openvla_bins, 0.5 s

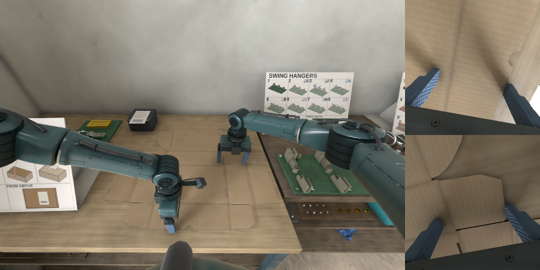R 122 106 703, -3 77 63, 100 3 0, 96. L -87 244 534, 0 76 65, -2 65 -76, 98. Base. Camera 540, 0 -78 -63

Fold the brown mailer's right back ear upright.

128 131 130 128 128 129 220 128 129 129 118 127 127 197 128 128 128
